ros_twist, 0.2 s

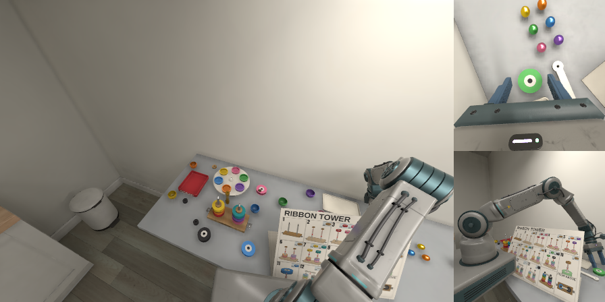R 487 -473 54, -26 -37 -89, -83 55 1, 70. Base. Camera 7 162 781, 75 10 -65, 13 -99 0

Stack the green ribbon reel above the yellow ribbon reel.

twist: {linear: {x: 0.000, y: -0.001, z: -0.082}, angular: {x: 0.00, y: 0.00, z: 0.00}}
gripper: {position: 0.070}
cmd_vel: {linear: {x: 0.000, y: 0.000}, angular: {z: 0.00}}
